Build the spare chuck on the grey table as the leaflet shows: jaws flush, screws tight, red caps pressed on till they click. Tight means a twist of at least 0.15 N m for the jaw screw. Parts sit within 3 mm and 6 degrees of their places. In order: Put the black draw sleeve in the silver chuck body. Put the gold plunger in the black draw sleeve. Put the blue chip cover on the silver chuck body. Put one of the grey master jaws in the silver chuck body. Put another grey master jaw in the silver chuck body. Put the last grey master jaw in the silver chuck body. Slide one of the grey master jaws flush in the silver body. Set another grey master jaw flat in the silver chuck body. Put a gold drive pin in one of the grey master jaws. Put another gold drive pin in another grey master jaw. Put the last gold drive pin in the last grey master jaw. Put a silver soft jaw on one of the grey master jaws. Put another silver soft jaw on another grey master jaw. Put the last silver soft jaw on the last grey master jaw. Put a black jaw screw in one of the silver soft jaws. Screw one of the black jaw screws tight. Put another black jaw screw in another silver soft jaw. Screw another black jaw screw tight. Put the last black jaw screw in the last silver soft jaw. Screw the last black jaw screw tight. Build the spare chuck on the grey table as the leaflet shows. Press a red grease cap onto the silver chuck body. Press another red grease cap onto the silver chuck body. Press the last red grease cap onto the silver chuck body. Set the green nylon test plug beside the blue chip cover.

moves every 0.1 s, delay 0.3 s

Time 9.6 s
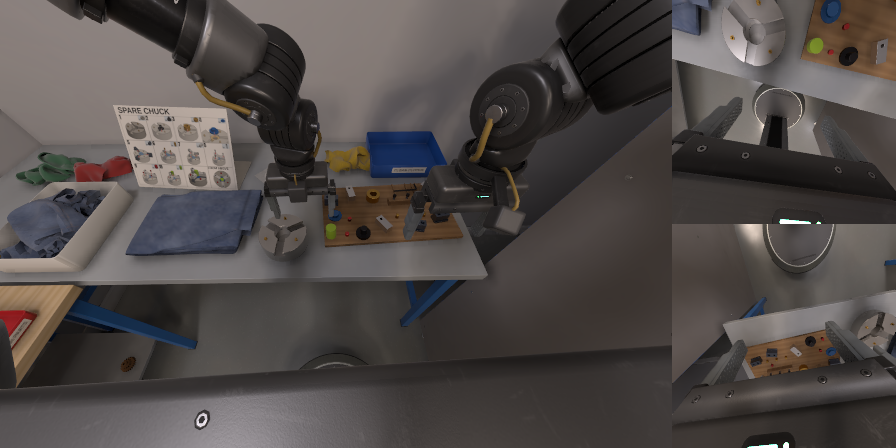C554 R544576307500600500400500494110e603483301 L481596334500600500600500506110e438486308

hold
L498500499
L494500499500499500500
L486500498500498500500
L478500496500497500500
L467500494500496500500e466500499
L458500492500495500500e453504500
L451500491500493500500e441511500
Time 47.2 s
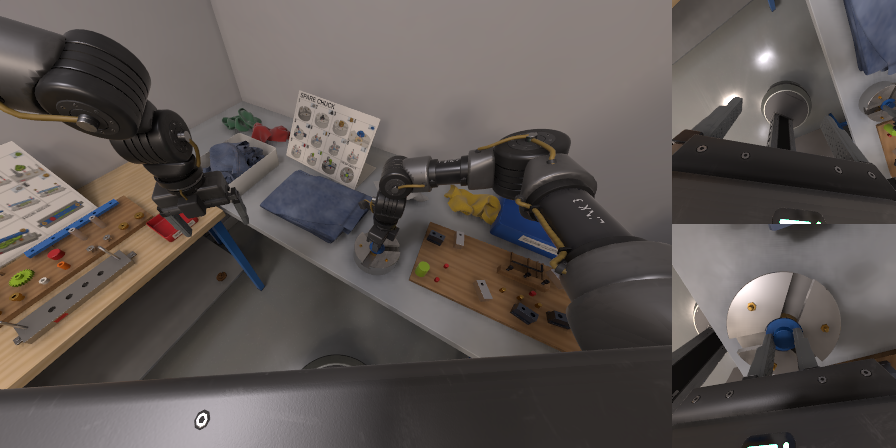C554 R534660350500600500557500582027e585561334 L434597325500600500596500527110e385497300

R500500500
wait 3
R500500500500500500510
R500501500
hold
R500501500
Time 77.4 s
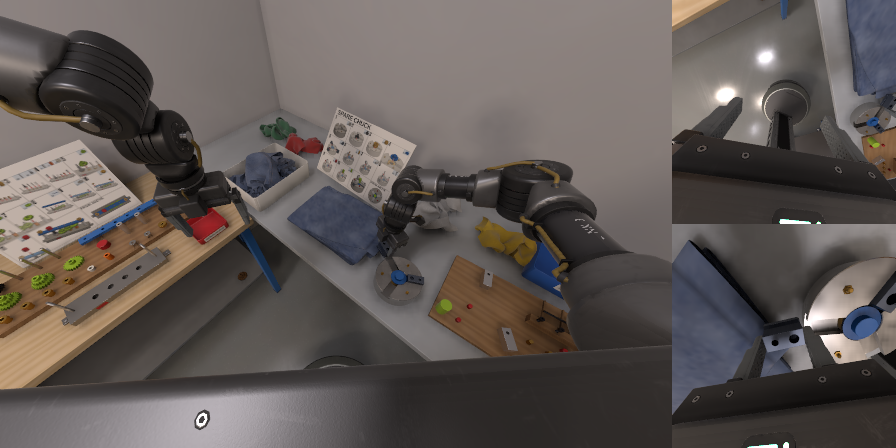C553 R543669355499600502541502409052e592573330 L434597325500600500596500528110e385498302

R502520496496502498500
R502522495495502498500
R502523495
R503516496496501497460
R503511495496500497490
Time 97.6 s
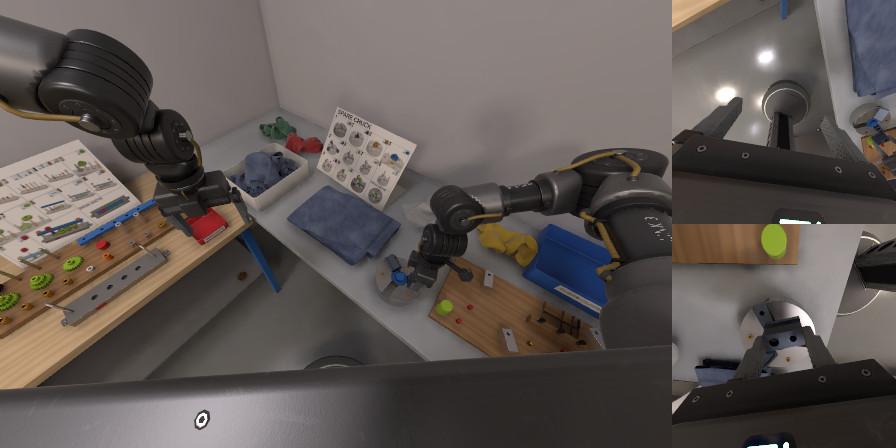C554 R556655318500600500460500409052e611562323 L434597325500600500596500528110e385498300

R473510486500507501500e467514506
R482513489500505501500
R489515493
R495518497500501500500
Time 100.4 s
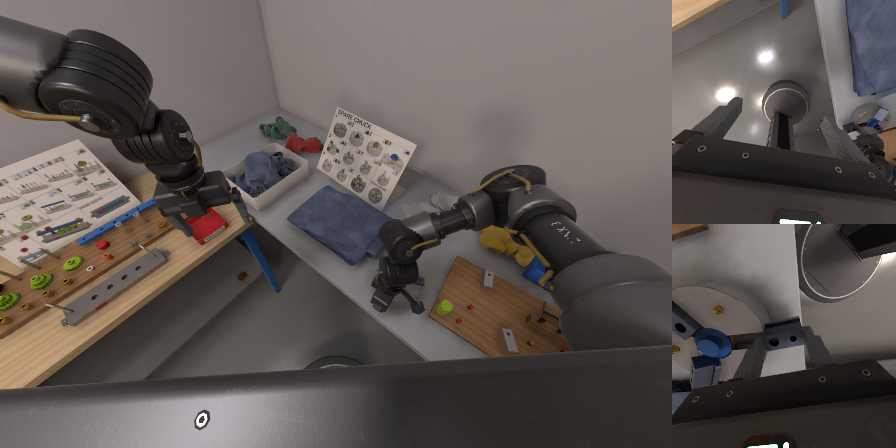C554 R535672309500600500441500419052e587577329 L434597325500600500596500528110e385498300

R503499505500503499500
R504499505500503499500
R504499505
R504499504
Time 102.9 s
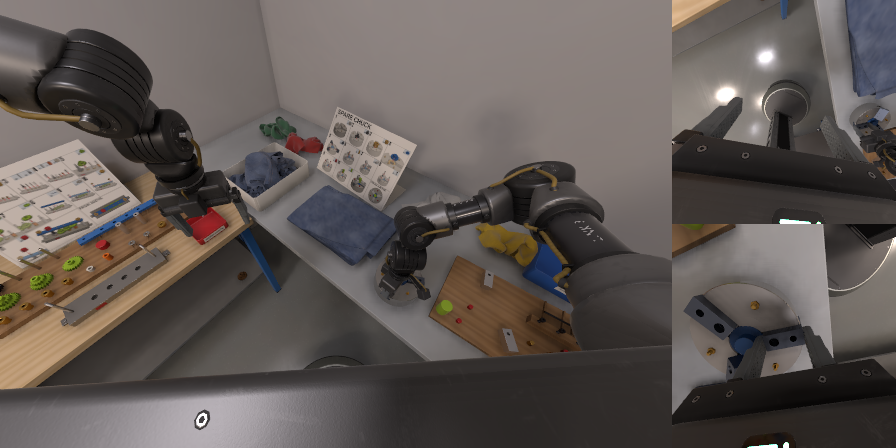C554 R542672318500600500433500426052e595573328 L434597325500600500596500528110e385498300

R503477501500494500495
R505480502499489500500
R507484503499484500493
R510488504500478500500
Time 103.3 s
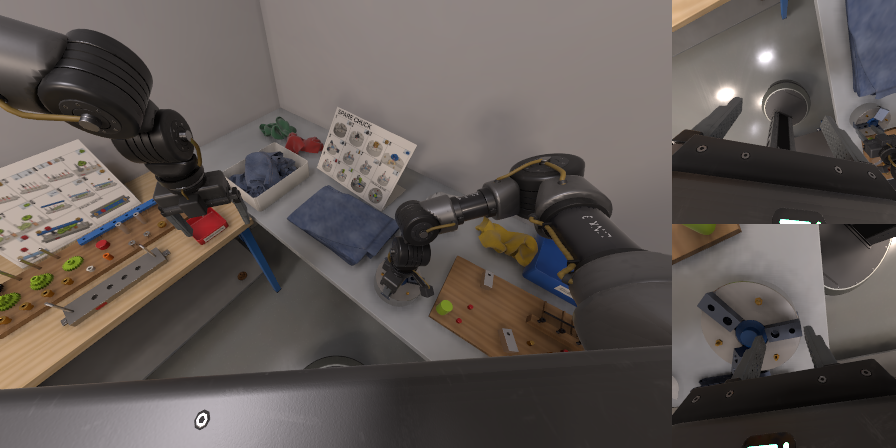C554 R543664319500600501435500424049e597567329 L434597325500600500596500528110e385498300

R513490506500473500491e511487497
R515494506500468500500e513488496
R515496507500465500491e514488496
R516498507500464500500
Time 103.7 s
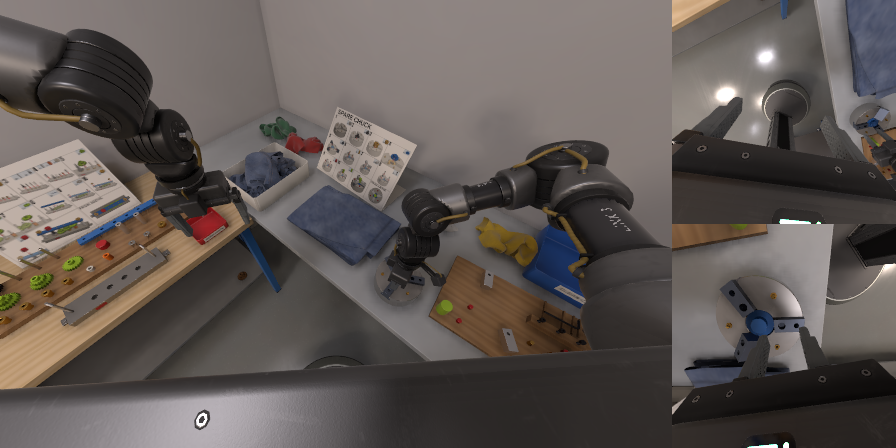C554 R546657320500600500457500410036e601561328 L434597325500600500596500528110e385498300

R516499508500464500491
R516501507500464500500
R515502507500464500493
R516503507500464500500
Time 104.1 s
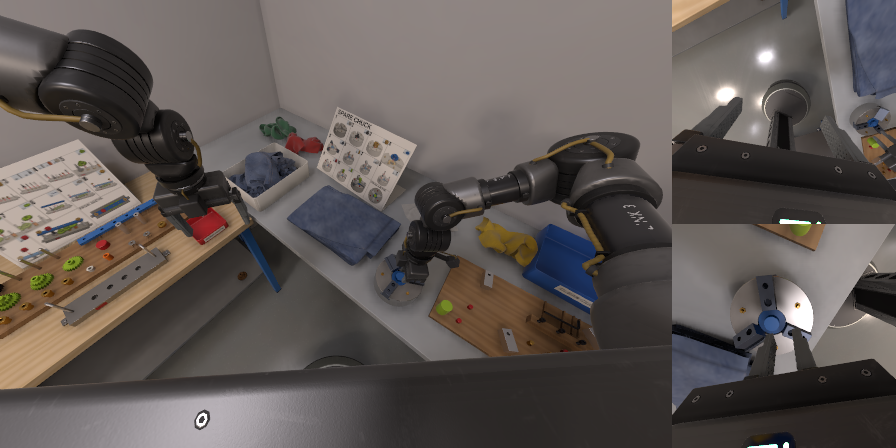C554 R552656323500600500499500400024e605558327 L434597325500600500596500528110e385498300

R516505508500464500494
R516506508500464500500e511497494
R515507507500464500500e507496496
R515507507501466500500
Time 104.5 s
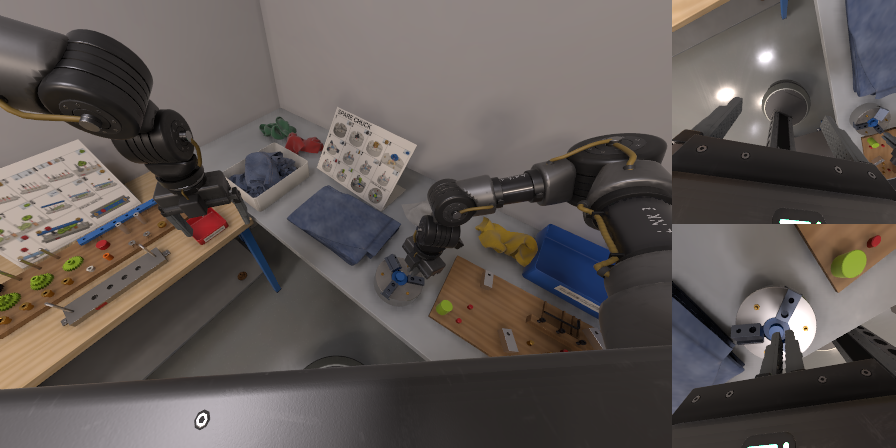C554 R559657326500600500554500416000e612557323 L434597325500600500596500528110e385498300

R513508506500469500500
R511510505500475500500
R509511504500480500500
R507512503501486500500
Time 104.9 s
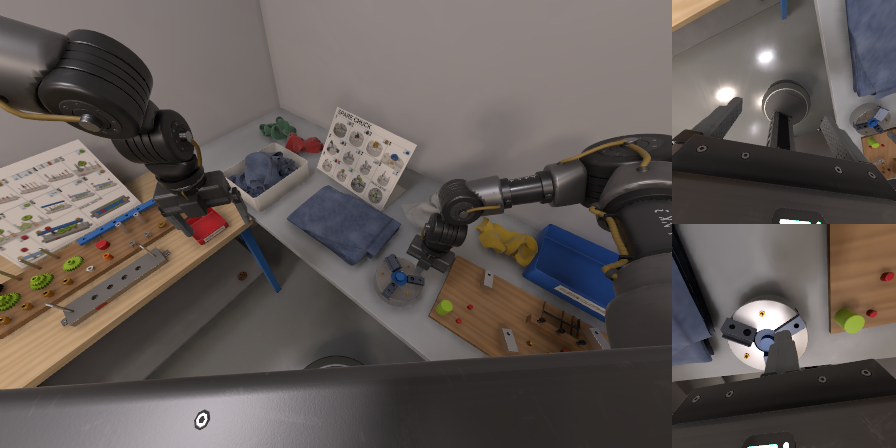C554 R564660329500600500585500447000e615556322 L434597325500600500596500528110e385498300

R504513501500491500500
R501515500500496500500
R500515500
R500513500
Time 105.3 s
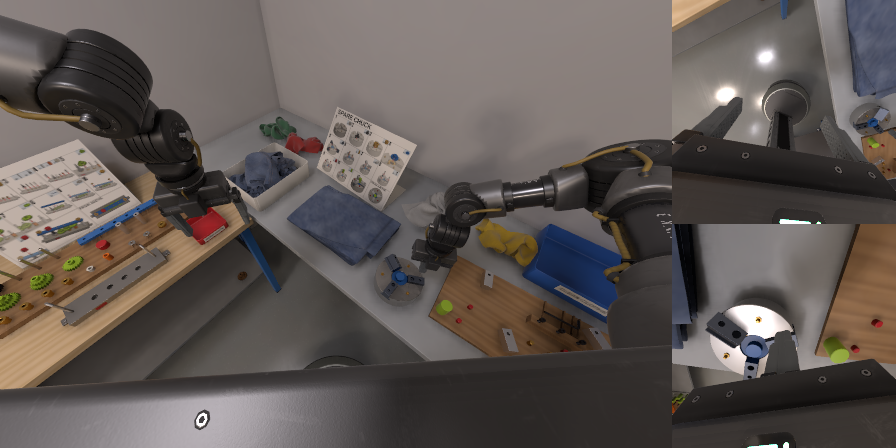C554 R569665331500600500597500476000e616559320 L434597325500600500596500528110e385498300

R500510500
R500506500
hold
hold
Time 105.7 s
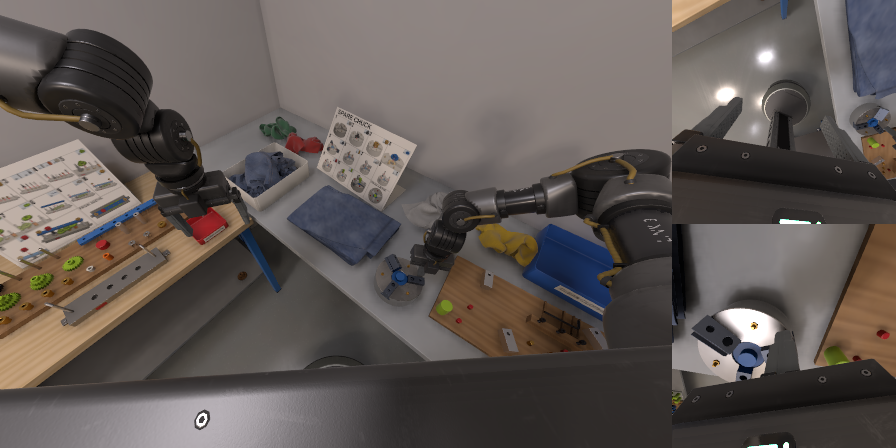C554 R569670331500600500598500478000e615562320 L434597325500600500596500528110e385498300

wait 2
R500500499
R499500496
R499500495
R499500495
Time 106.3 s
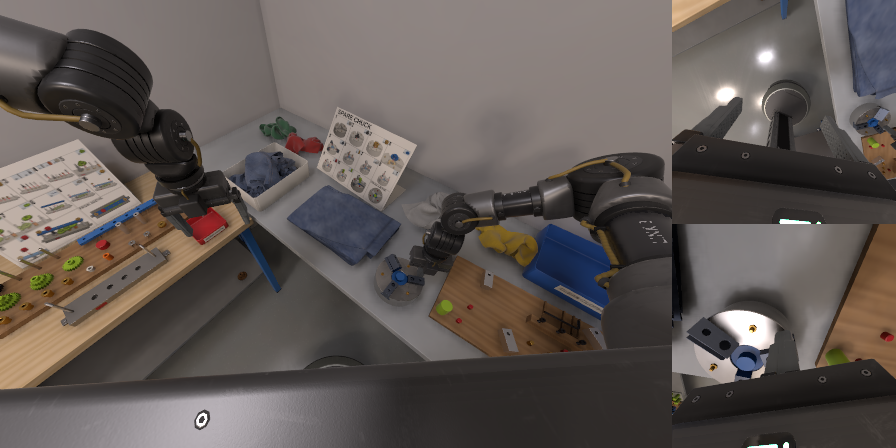C554 R569672331500600500598500478000e615563320 L434597325500600500596500528110e385498300

R499500494500501500500
R499500492500503500500
R498500490499504500500
R498500488499504500500
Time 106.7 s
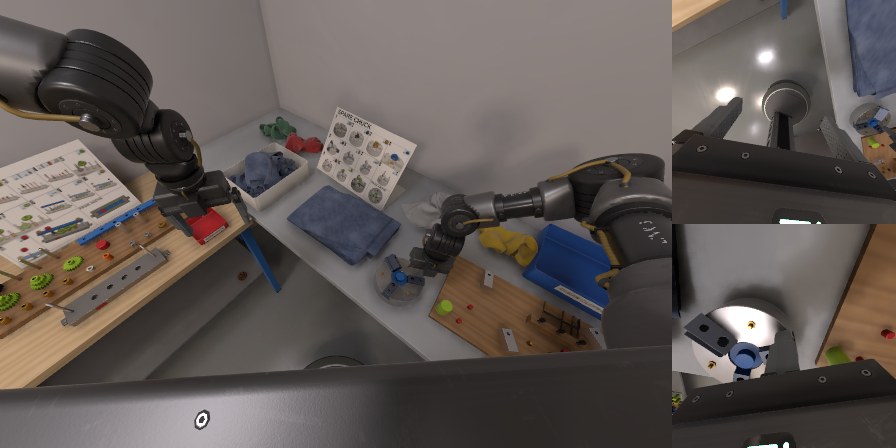C554 R568671330500600500598500478000e615563320 L434597325500600500596500528110e385498300

R497500486498504501500
R497500483498504501500
R496501482498505501500e499501500
R496500486498505500500e497500502
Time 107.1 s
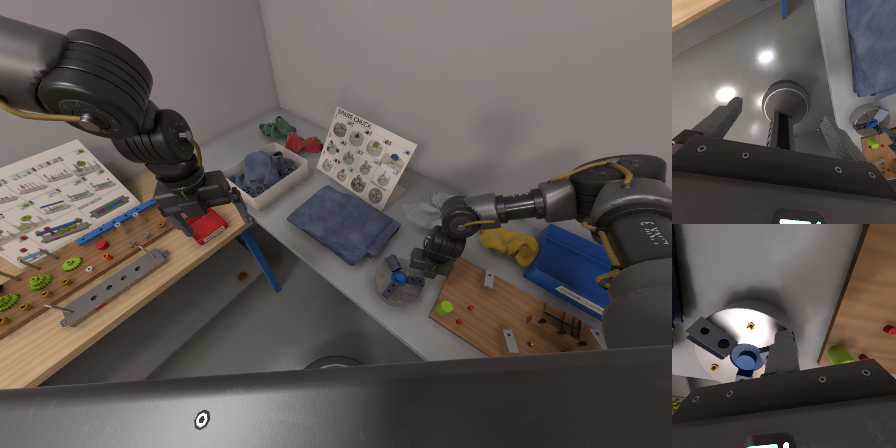C554 R568671328501600502596500472000e615564319 L434597325500600499596500528110e385498299

R496500489498505500500
R496500490498505501500
R495500488498505501500
R495500486498504501500
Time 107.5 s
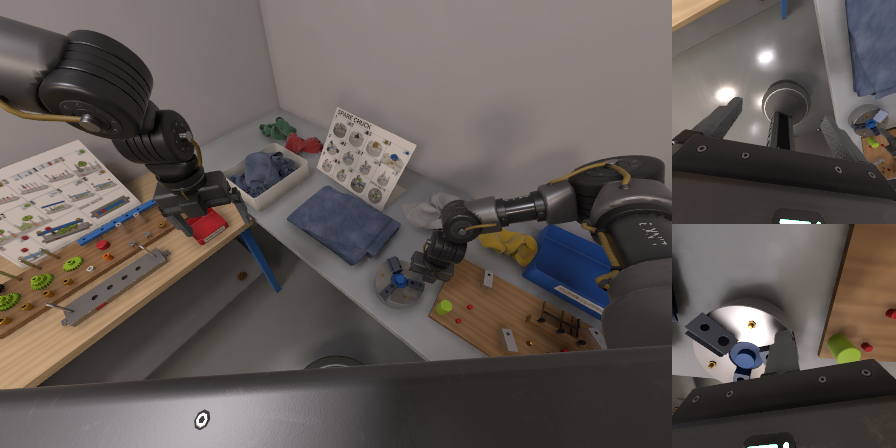C554 R568672325501600501594500466000e616564320 L434597325500600500596500528110e385498300

R494500484498504501500
R494500484498505501500
R494500487498505501500
R494500490498505501500
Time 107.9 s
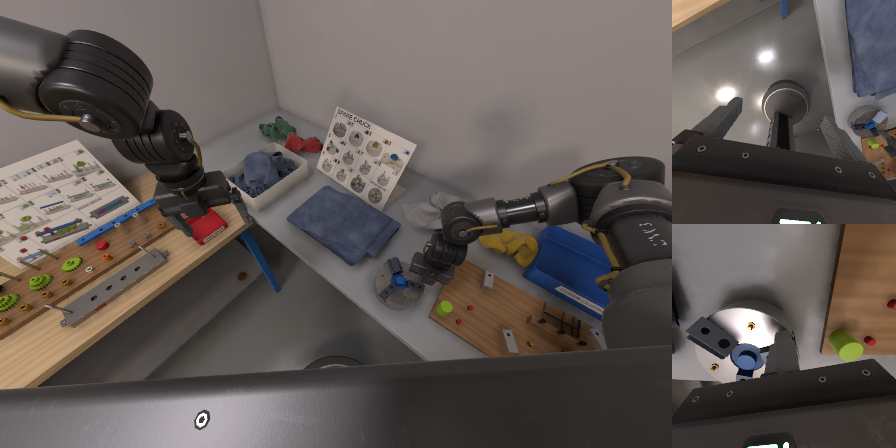C554 R567672322501600501591500459000e616565318 L434597325500600500596500528110e385498300

R495501491
hold
hold
R496500494
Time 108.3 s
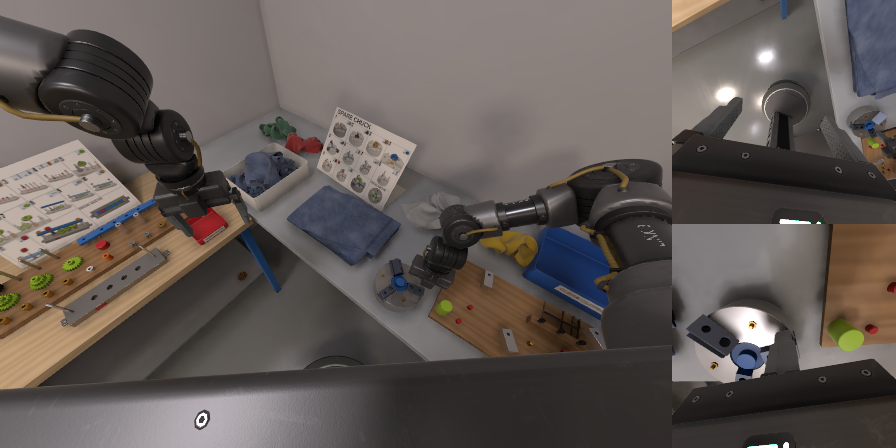C554 R567671321501600501588500453000e616565318 L434597325500600500596500528110e385498300

R498500497
R499499500
R501497503
R501489504
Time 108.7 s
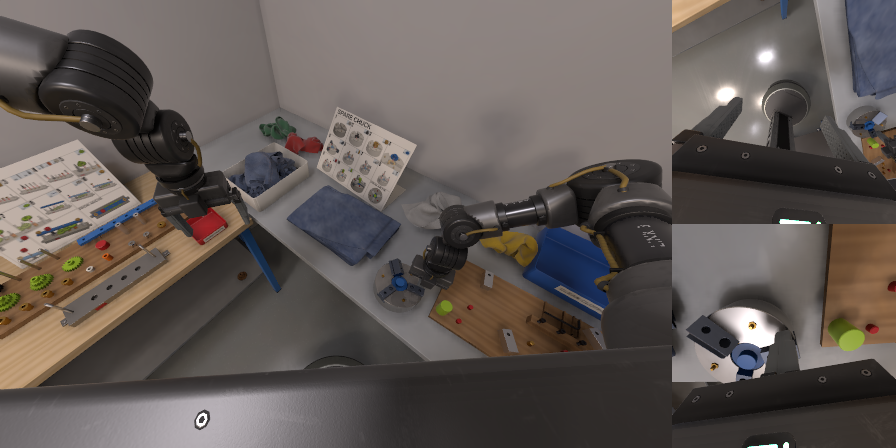C554 R567672321501600501588500453000e616565318 L434597325500600500596500528110e385498300

R501481503500501500510
R500477501499502501506
R499477502497504502510
R498481503494508503500
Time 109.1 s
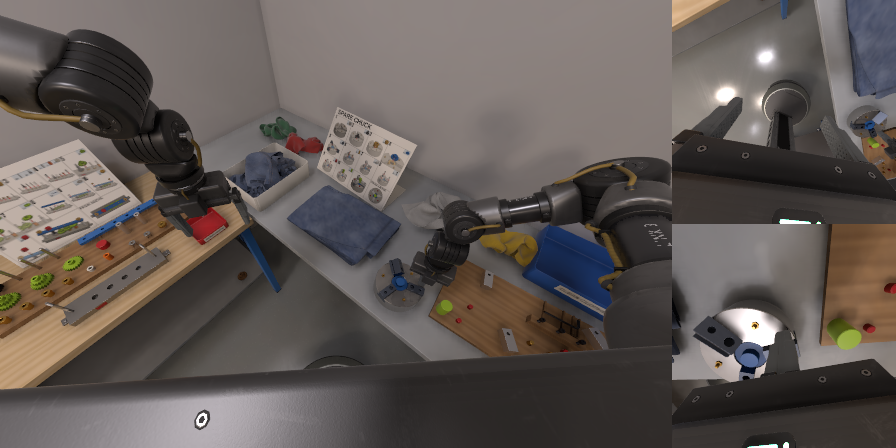C554 R568669323500600500588500453000e617564319 L434597325500600500596500528110e385498301

R496485504491513505518
R494489507489518509500
R493491509487522512515e512496491
R491494510486525515500
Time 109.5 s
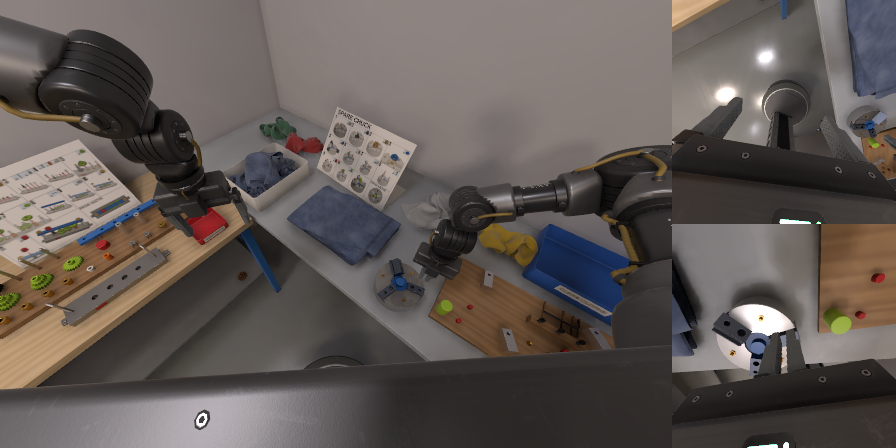C554 R567659324495600493582500443022e620557318 L434597325500600500596500528110e385498301

R490495512486527517516
R489498513487528519500
R489499514489528520507
R490501514492526520500
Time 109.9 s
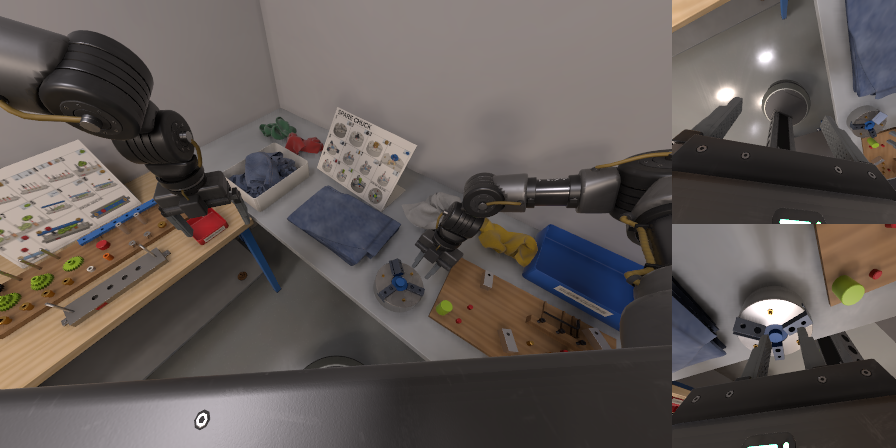C554 R564657327475595481562501422044e624557314 L434597325500600500596500528110e385498300

R491502514494524519500
R493504512496521516500
R495506510498516513500
R496508507500511509500
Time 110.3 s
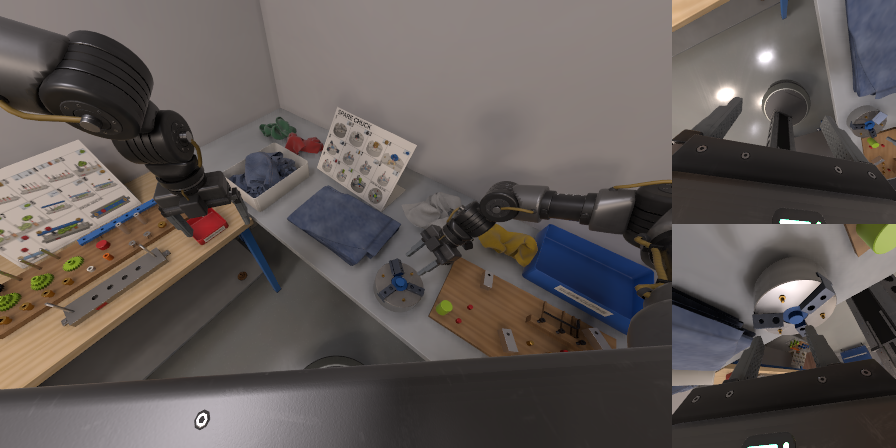C554 R559657333443580483528500404058e632564306 L434597325500600500596500528110e385498300

R498510504501507505500
R498511502
R499512501500501501500
R499511500
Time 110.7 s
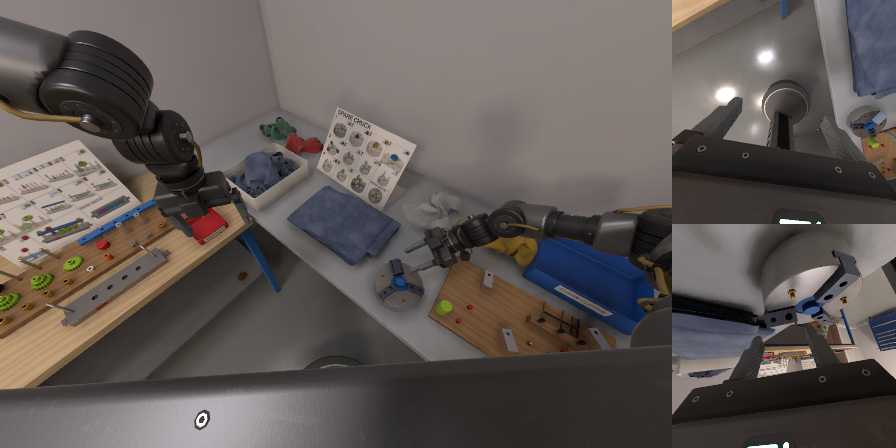C554 R557659337428569495508500400058e636571299 L434597325500600500596500528110e385498301

R500509500
R500505500
hold
hold
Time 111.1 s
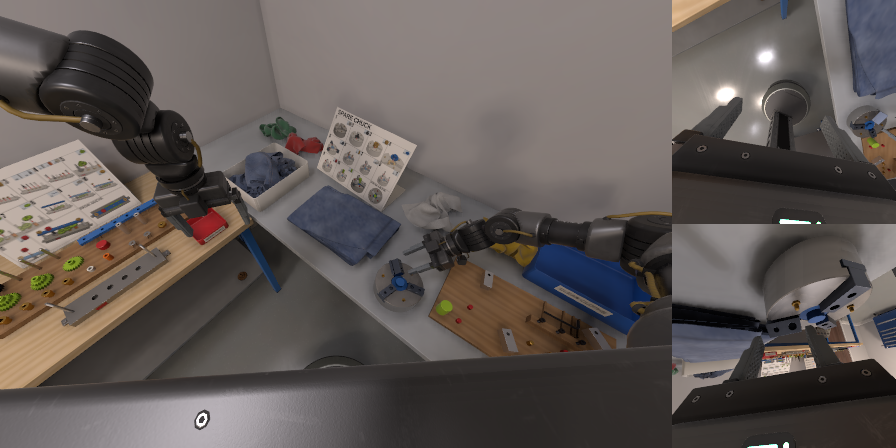C554 R557664337427568496506500400058e635575298 L434597325500600500596500528110e385498300

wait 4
R499501500
R497502499
R495503499500499500500
R495504500
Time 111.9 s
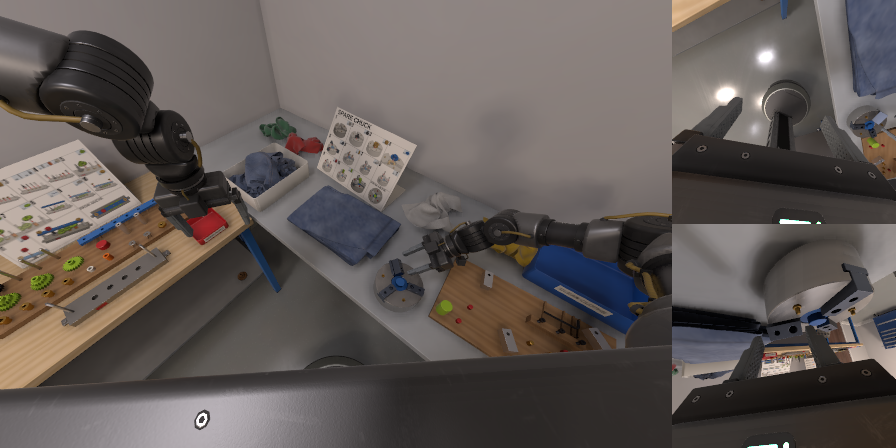C554 R557665337427568496506500400058e635575298 L434597325500600500596500528110e385498300

R495504500500499499500
R496504499
R496503499
R496504499
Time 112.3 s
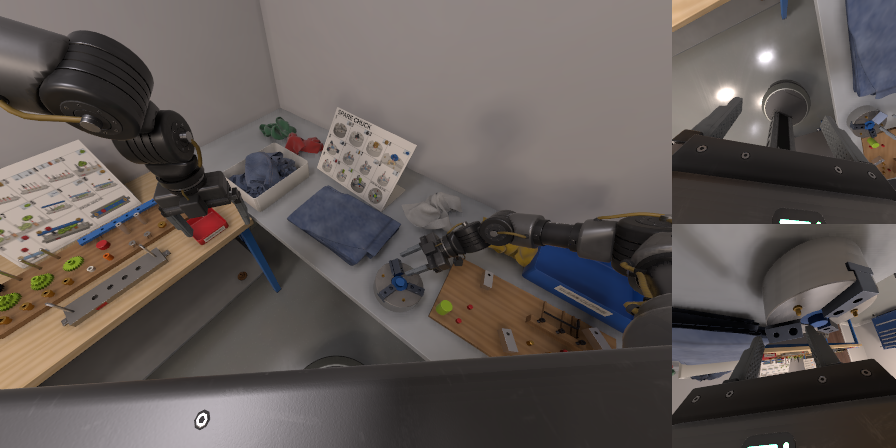C554 R555667337428569495507500400058e633576300 L434597325500600500596500528110e385498300

R495504500
R495504500
R495504500
R496504499
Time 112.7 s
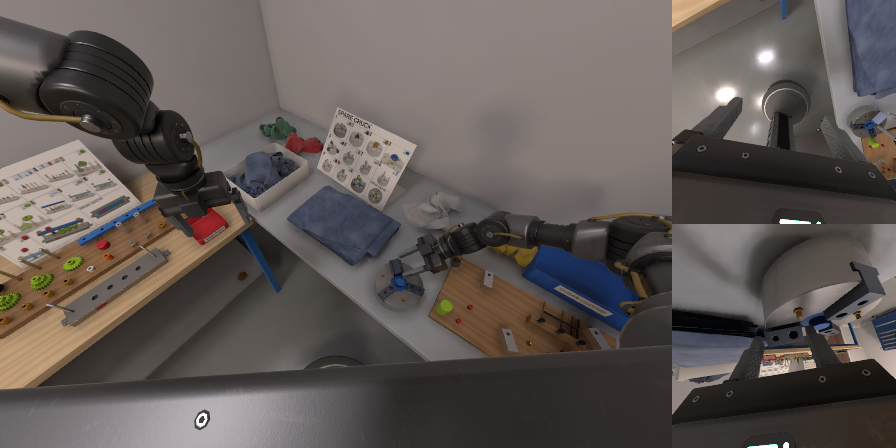C554 R553668337428569495507500400058e632578301 L434597325500600500596500528110e385498301

hold
hold
R500500500500500500460
R500500500500500500460
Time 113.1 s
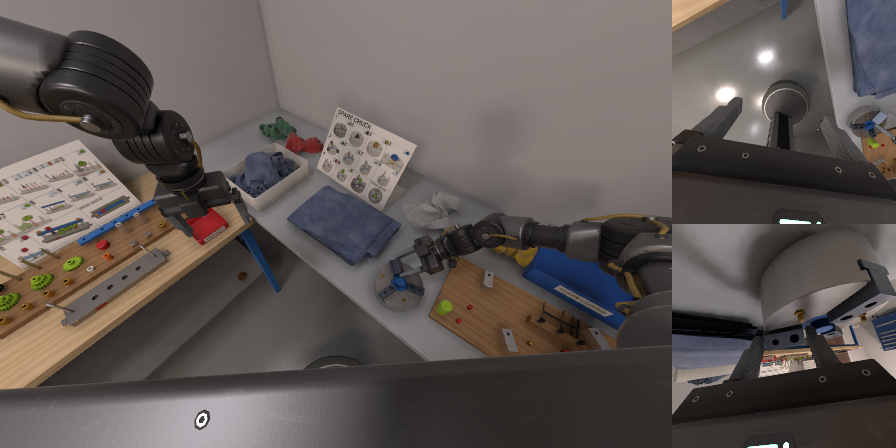C554 R552670337428569495507500400058e631579301 L434597325500600500596500528110e385498300

R500500500500500500460
hold
R500500500500500500490
R500500500500500500490
R500500500500500500490
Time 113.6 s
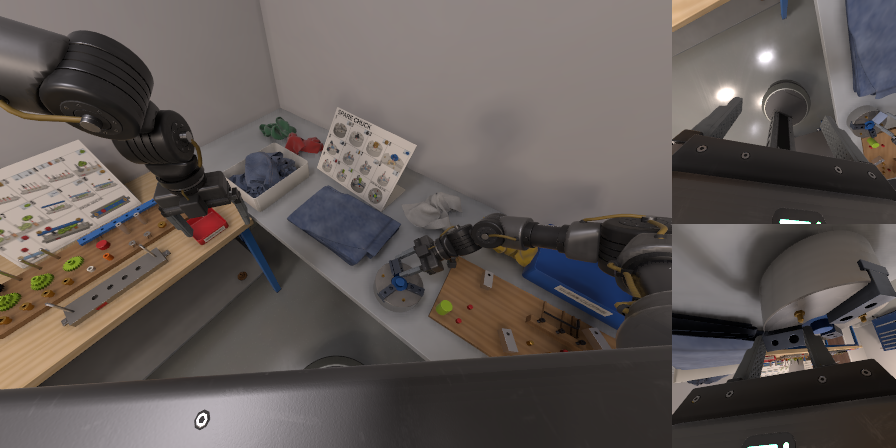C554 R552670337428569495507500400052e631579301 L434597325500600500596500528110e385498300

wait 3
R500490500e503492501
R500480500e507486500
R499471501e509483498
R500469499e510483496
R500470501500500500500
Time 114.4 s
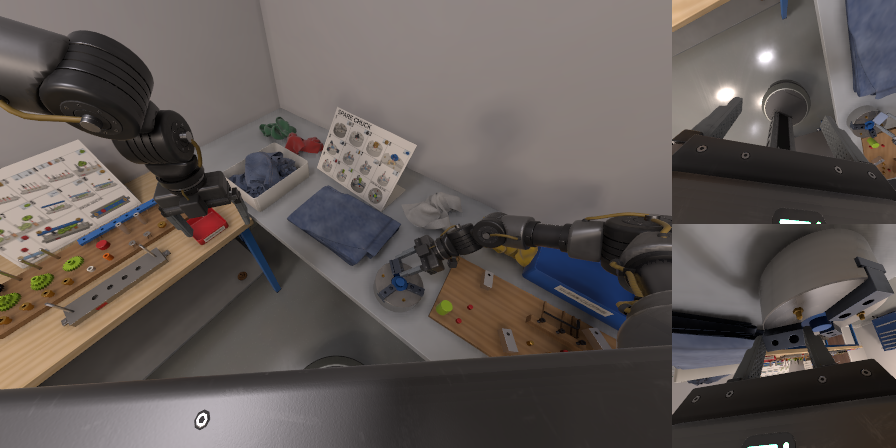C554 R552667337428569495507500400052e631578301 L434597325500600500596500528110e385498300

R500476502500499497500
R498482504500499494500
R497487506501498491500
R497492508501498487500
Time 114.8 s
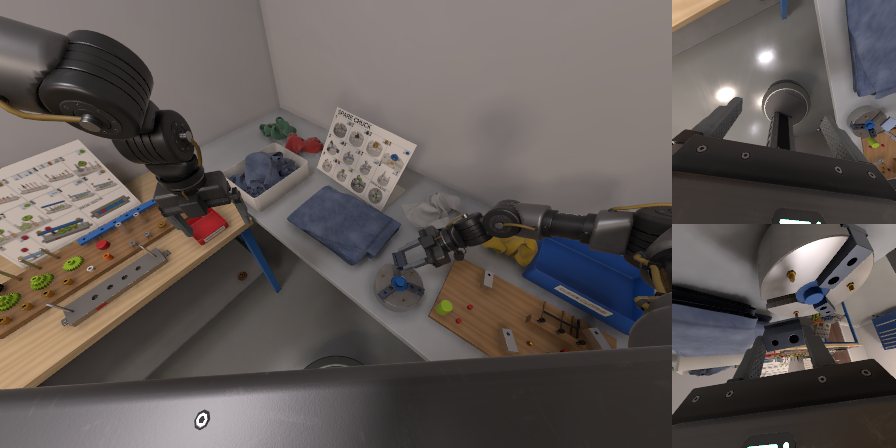C554 R552656337429570495507500400052e635571300 L434597325500600500596500528110e385498301

R497497510501497483500
R497501512502497480500
R496503513503497479500
R497506514503497478500e462488534
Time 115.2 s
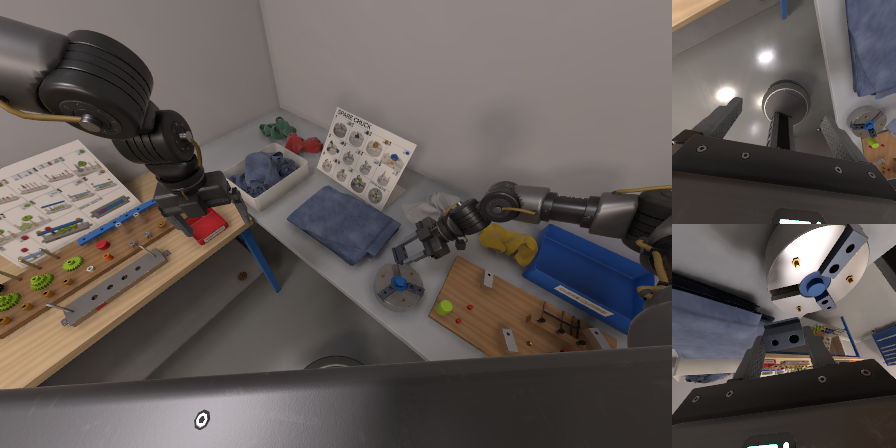C554 R551652340444582494510500401052e630564307 L434597325500600500596500528110e385498300

R497507514503497478500e456488535
R498509513503498479500
R498510511503498480500
R498511509503498484500
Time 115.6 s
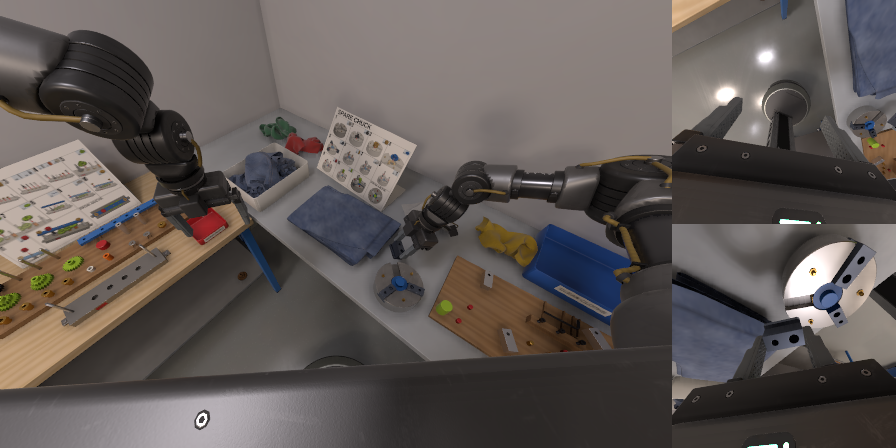C554 R550654345468595495514500401052e621561317 L434597325500600500596500528110e385498300

R498512507502498488500
R500514505501499492500
R501515503501499494500
R500516501
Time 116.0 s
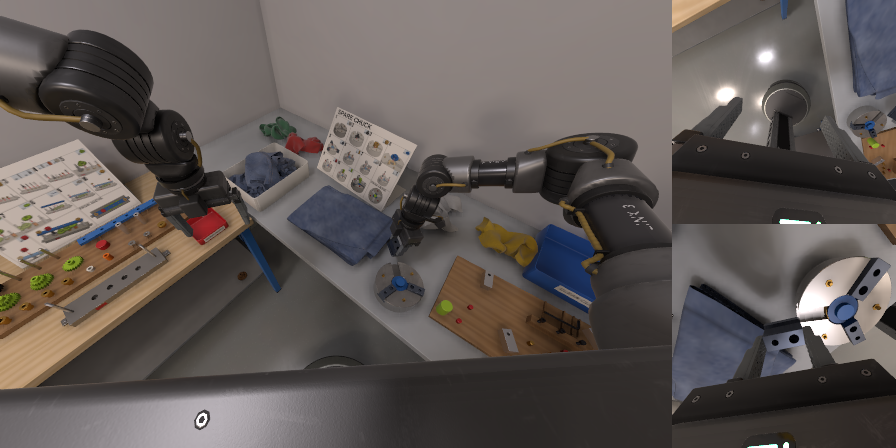C554 R549658350493600499517500401052e604559327 L434597325500600500596500528110e385498300

R499516500
R500515499
R500514499
R500511500
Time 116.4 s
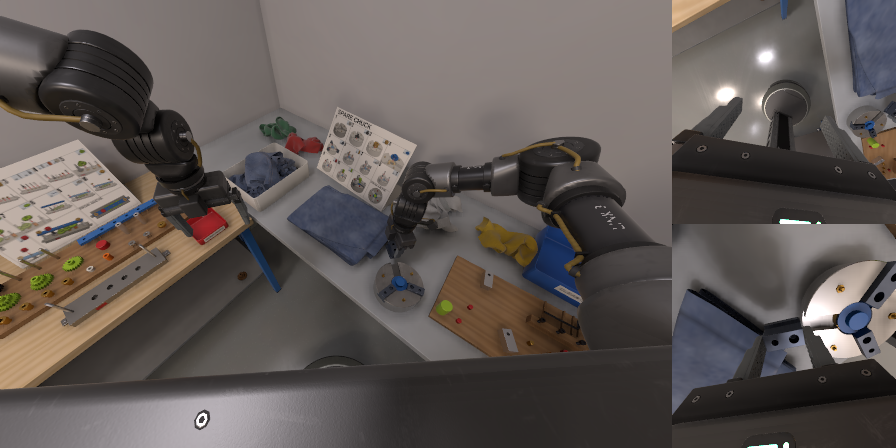C554 R549665351500600500518500402052e596562330 L434597325500600500596500528110e385498300

R500508500
R500503499
R500500499
hold
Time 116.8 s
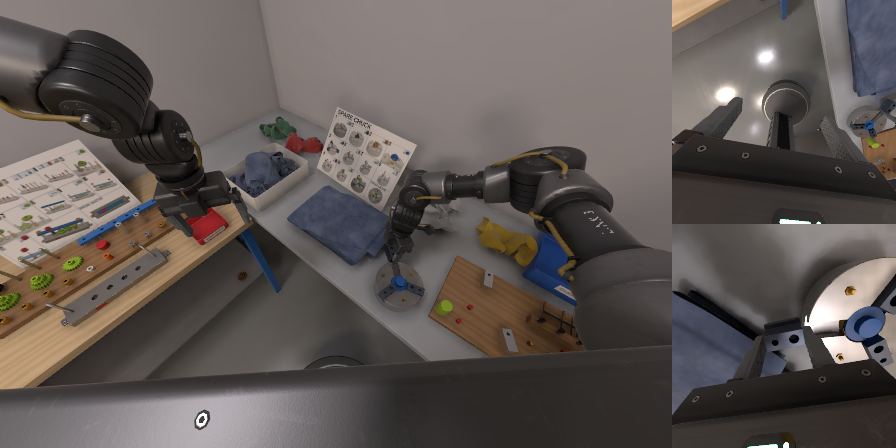C554 R549671351500600500518500402052e594567330 L434597325500600500596500528110e385498300

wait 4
R500499499
R500499496
R500499495500499500500
R500499496
R499499497
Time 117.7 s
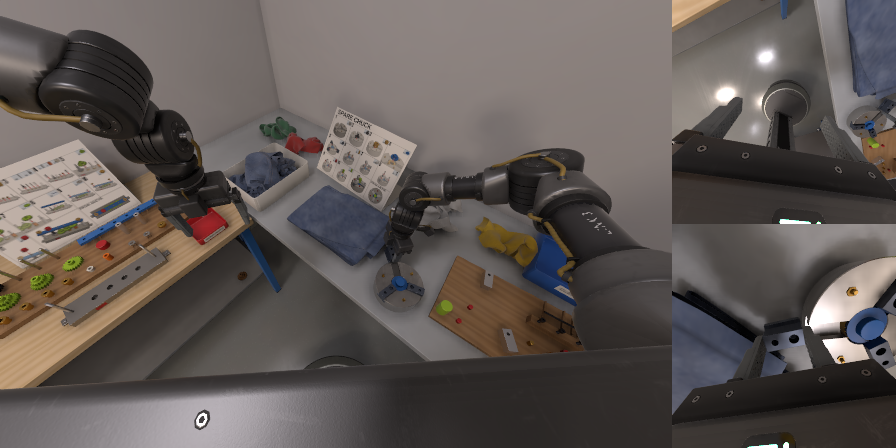C554 R549672351500600500518500402052e594568329 L434597325500600500596500528110e385498300

hold
R498498499
hold
R499498499500501500500
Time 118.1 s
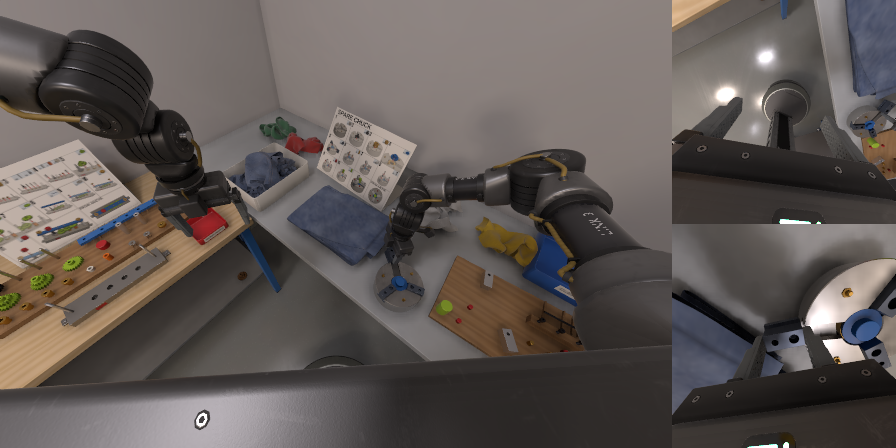C554 R549672349500600500519500402052e595568329 L434597325500600500596500528110e385498300

R501499498500503500500
R501499497500505500500
R502499496500506500500
R502499495500506500500e504498499
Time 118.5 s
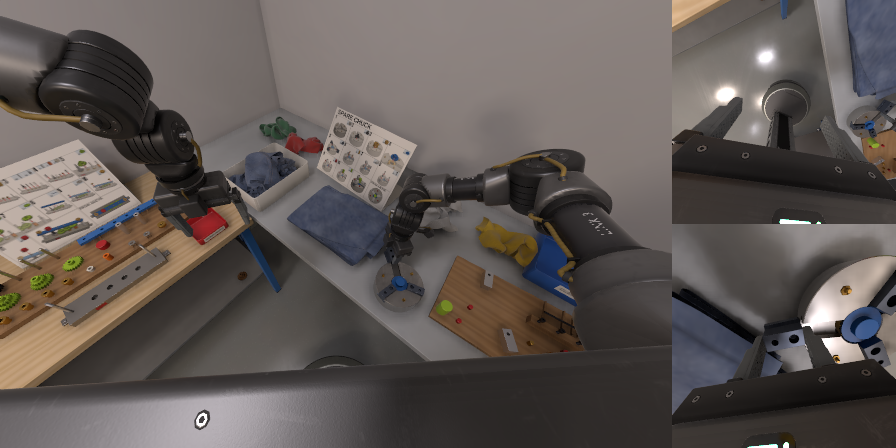C554 R548672349500600500519500402052e595568329 L434597325500600500596500528110e385498300

R502499493500505500500e504498499
R501499494500504500500e503499499
R501499494
R501499494500501500500
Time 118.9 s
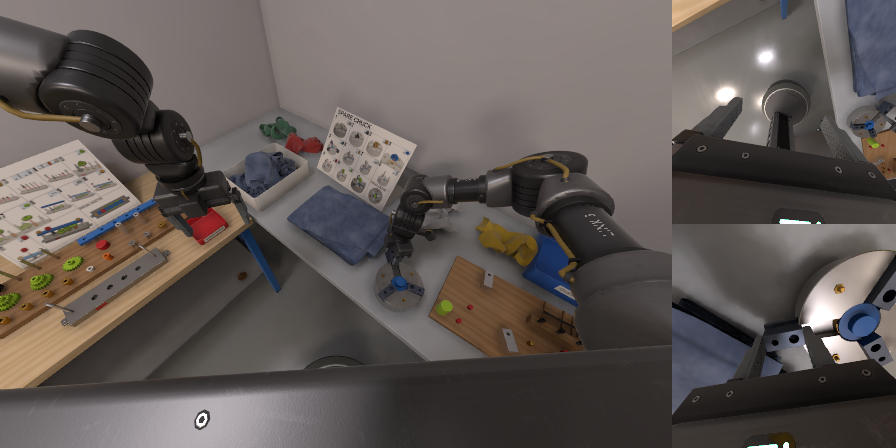C554 R549672348500600500511500401052e596568329 L434597325500600500596500528110e385498300

R501499493
R501499493
R501499493
R500499494
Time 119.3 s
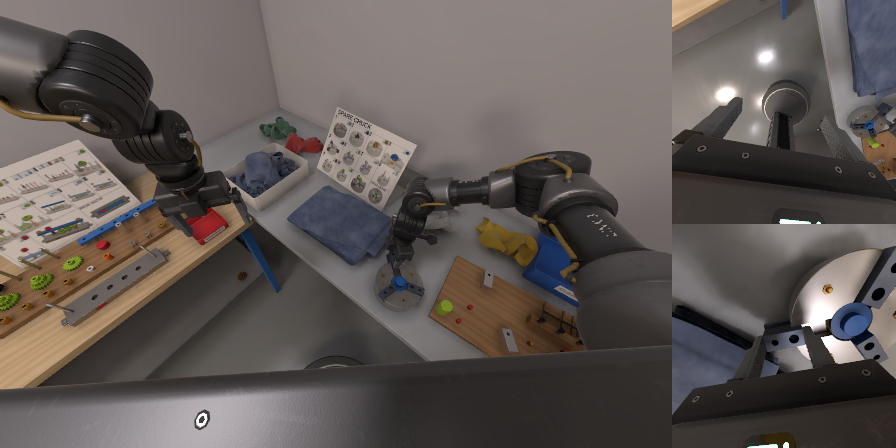C554 R549672345500600500507500400052e597568328 L434597325500600500596500528110e385498300

R500499494
R500499494
R501499494
R501499493
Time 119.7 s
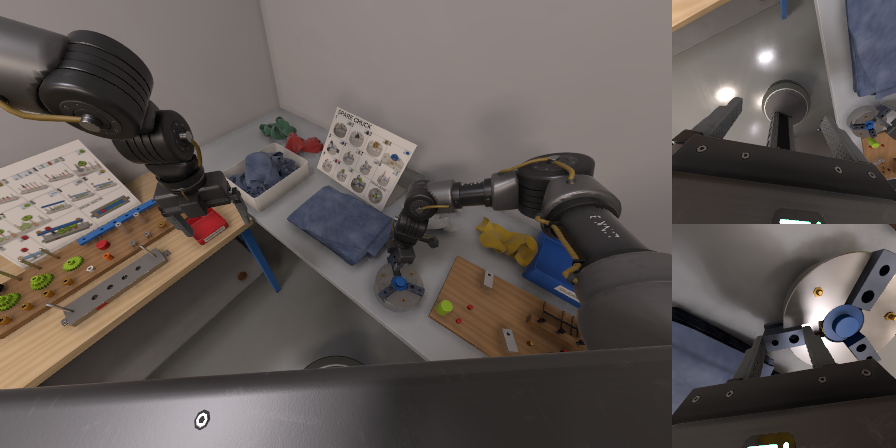C554 R550672343500600500507500400052e598568328 L434597325500600500596500528110e385498300

R500499493
R500499493
R501499494
R501499495
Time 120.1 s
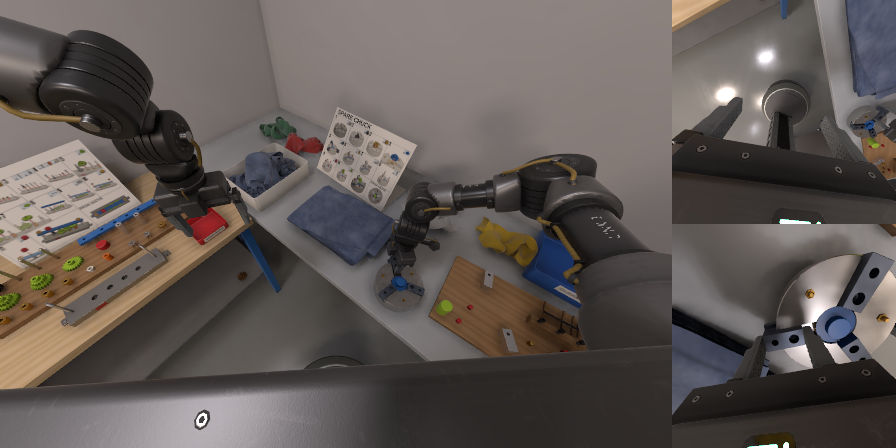C554 R550672340500600500507500400052e599569327 L434597325500600500596500528110e385498300

R500499495
R500499495
hold
hold
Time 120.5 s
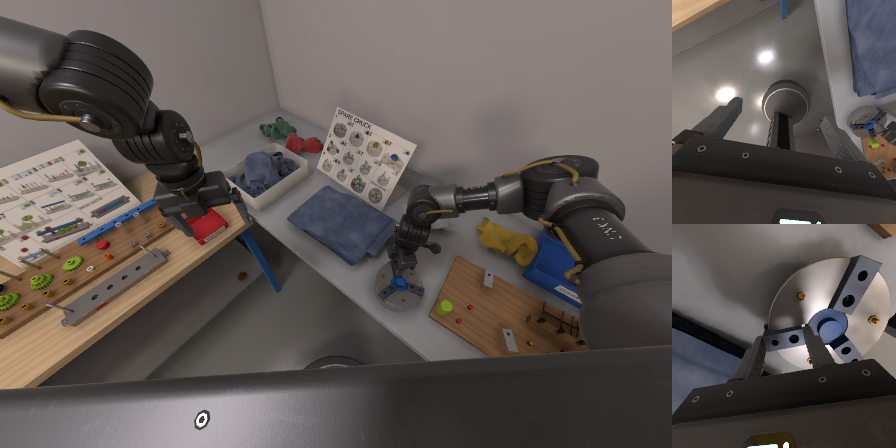C554 R550672338500600500507500400052e600569327 L434597325500600500596500528110e385498300

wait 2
R500499499
R500499498
hold
R500499498
hold
